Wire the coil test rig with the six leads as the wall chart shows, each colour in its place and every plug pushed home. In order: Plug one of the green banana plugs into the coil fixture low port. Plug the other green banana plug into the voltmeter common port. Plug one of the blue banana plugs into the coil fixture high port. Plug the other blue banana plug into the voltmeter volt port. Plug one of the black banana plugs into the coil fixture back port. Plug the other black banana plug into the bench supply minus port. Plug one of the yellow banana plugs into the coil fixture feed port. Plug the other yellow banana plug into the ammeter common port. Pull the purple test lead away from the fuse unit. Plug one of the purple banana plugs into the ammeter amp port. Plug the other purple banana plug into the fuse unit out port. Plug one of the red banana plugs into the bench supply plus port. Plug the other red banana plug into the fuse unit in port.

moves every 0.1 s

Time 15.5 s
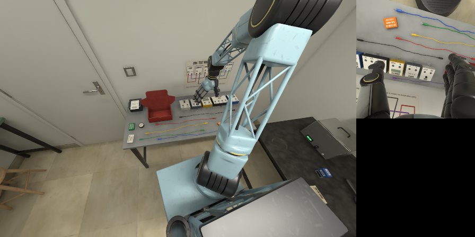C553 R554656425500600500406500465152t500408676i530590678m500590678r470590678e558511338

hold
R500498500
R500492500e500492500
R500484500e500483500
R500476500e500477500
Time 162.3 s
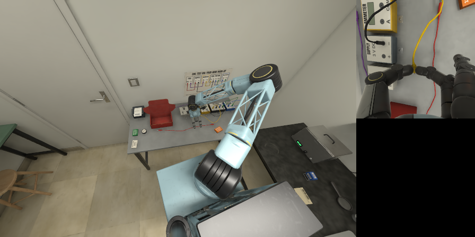C553 R542726432521595522517519403003t500483660i530601674m500509660r470599675e606584380

R519492523509506483500
R519492523509506483500
R519493523508506482500
R520493523507506481500
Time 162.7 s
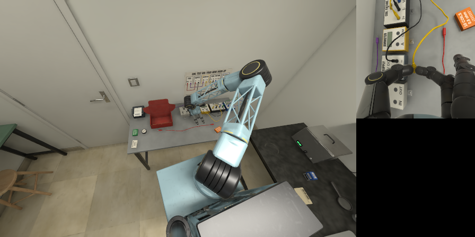C553 R550722442543585531514527405003t500483660i530601674m500509660r470599675e594583387

R521492524505505480500e465508520
R521492524504504480500e466511519
R521493524504504480500e467513518
R521494524504504480500e467515517
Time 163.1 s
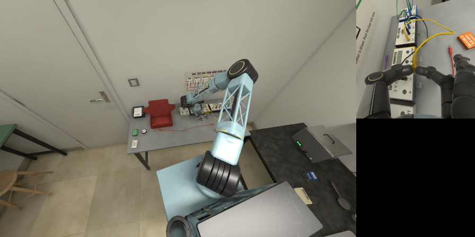C553 R559719451565569533516530406003t500483661i530601674m500509660r470599675e581586393

R521495524502503482500e471517515
R522498523498502484500e476519513
R523505521493501488500
R523510520488501492500
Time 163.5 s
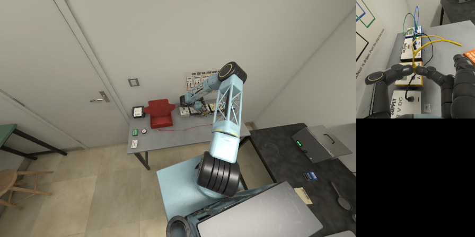C553 R568718461579554529519524405003t500483661i530601674m500509660r470599675e572592398

R522513519485501495500t500520485i500499500m500474481
R521512518485500497500
R517510514487500498500
R512507509491500499500i500497501
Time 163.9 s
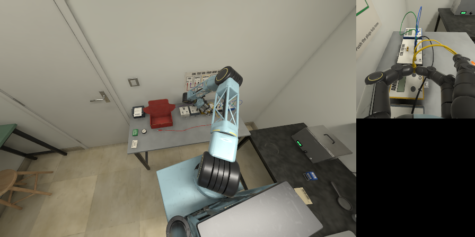C553 R576723468582554518518504402003t500483660i530600674m500509660r470599675e571600400

R506504505
R502502502499499500500i500496501
hold
hold
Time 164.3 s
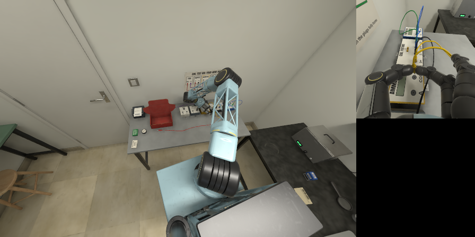C553 R578724469582555516519500402003t500483660i530595676m500509660r470599675e571601400

hold
R500503499501501500500t500521486i500500501m500473481
R499506498503502500500
R499511497504503501500
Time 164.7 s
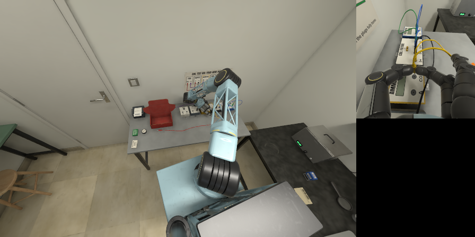C553 R578726469582554516517502402003t500483661i530595676m500509660r470599675e571602400

R499513497505503502500
R501514498504503502500
R501512499
R501509500
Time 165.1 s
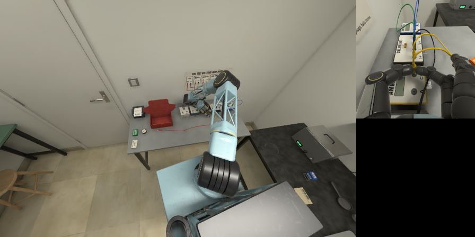C553 R578731468582555515514507401003t500483661i530595677m500509660r470599675e571606401

R501507500501500500500
R500505500
R499504500
R497504499499500501500
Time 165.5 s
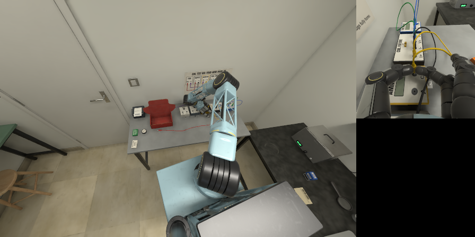C553 R578733469582555516514508401002t500483661i530595677m500509660r470599675e570608401

R496504498499500502500
R496502498499500505500
R497502498499500509500
R499502499498500510500e520493493
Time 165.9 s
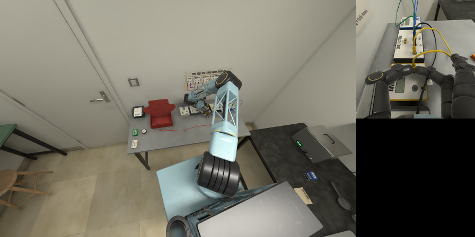C553 R577733469577562515513508401002t500483661i530595677m500509661r470599675e573606400

R500501498498500508500
R499502499499500505500
R500501499
hold
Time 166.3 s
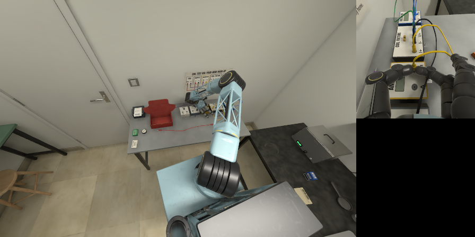C553 R577734468574566515512508401002t500483661i530595677m500509661r470599675e578605399

hold
hold
hold
R500501499
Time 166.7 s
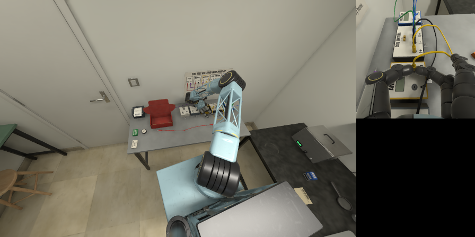C553 R577734468574566515512508401002t500483661i530595677m500509661r470599675e578605399

R500502499
R500503499
R500503499
R500504499
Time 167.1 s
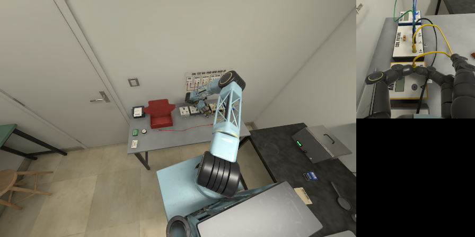C553 R577734469574566515512508401002t500483661i530595677m500509661r470599675e578605399

R500506499
R500508499
R500509499
R500510499
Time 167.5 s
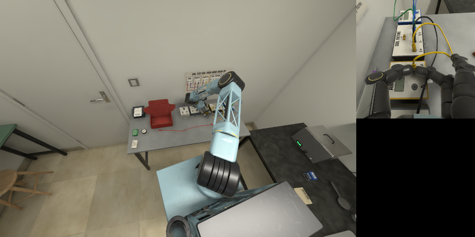C553 R577735469574566515512508401002t500483661i530595677m500509660r470599675e577606399

R500511499
R500510498
hold
hold
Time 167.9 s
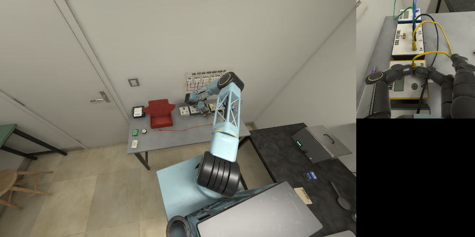C553 R576736469574566515512509401002t500482661i530595677m500508660r470599675e577607400

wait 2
R502506499i500500499
R502505499t500515490i500508496m500482488r500506496
R501504499t500502494i500520488m500501497r500514492
R501503499t500492498i500522486m500514500r500522484
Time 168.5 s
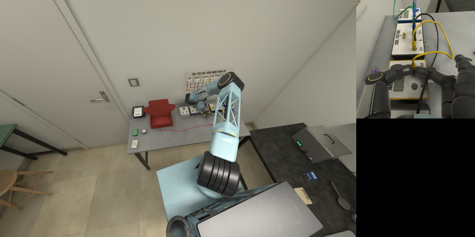C553 R576737469573566515512508401004t500482660i530607670m500509658r470608670e577607399

R501502499t500490499i500520486m500517501r500519486
Rt500489500m500516502
R497497499t500495499i500507494m500507501r500506495
R493495499i500504497
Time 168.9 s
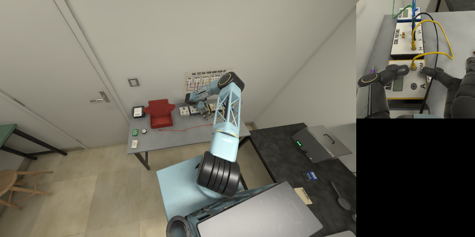C553 R576737468573567514512508401029t500473658i530622659m500525660r470624658e577607399

R488490499t500501499i500503498m500499500
R484485499
R482474500
R480465502499501501500e496479498
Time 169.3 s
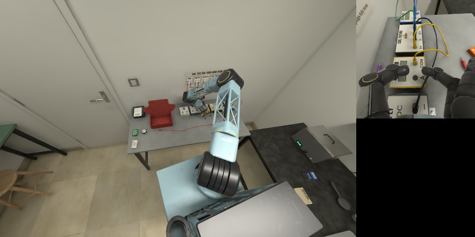C553 R569729468573566515513508401027t500473658i530625657m500524660r470624657e574603399

R479462504499503503500e499478496
R479465506500506507500e502482496
R479474508500508511500
R478482509500510514500
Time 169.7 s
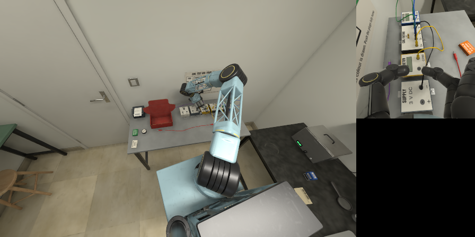C553 R561716470566574509504508400027t500474658i530625657m500524660r470624657e575595398

R478488509499512516500
R477489511499512517500
R478490510500512517500
R478492509500512517500
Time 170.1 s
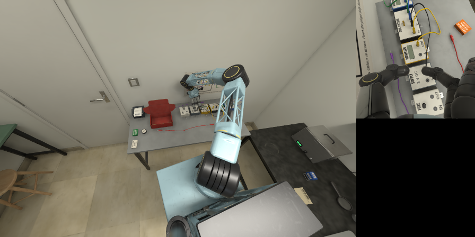C553 R551712474549587499485507401027t500474658i530625657m500524660r470624657e579595397

R478496509501512517500
R477499510502511518500
R478501509504511518500
R478503509504511518500
